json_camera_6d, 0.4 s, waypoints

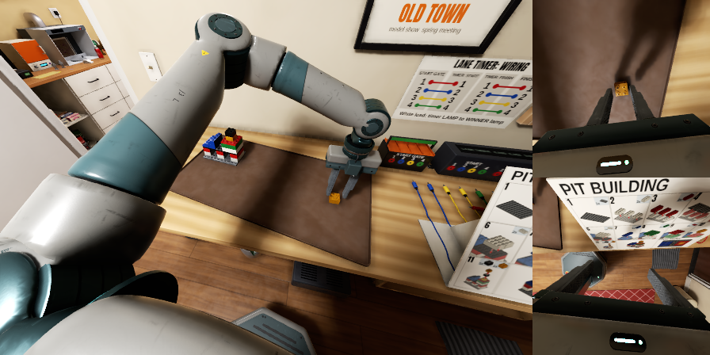R 542 114 231, 0 70 71, 92 28 -27, 128. L 233 49 585, 0 70 72, 98 16 -15, 40. Base. Head 23 46. Camera 499, 0 -70 -72
{"right": {"position": [0.542, 0.114, 0.231], "rotation": [0.392, -0.657, 0.644, 0.920, 0.280, -0.274], "gripper": 0.128}, "left": {"position": [0.233, 0.049, 0.585], "rotation": [0.220, -0.700, 0.679, 0.976, 0.156, -0.154], "gripper": 0.040}, "base": [0.000, 0.000, 0.000], "head": [0.403, 0.794]}

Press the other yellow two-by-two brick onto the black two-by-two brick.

{"right": {"position": [0.542, 0.114, 0.231], "rotation": [0.392, -0.658, 0.643, 0.920, 0.279, -0.275], "gripper": 0.128}, "left": {"position": [0.233, 0.050, 0.588], "rotation": [0.219, -0.700, 0.679, 0.976, 0.156, -0.154], "gripper": 0.043}, "base": [0.000, 0.000, 0.000], "head": [0.402, 0.795]}
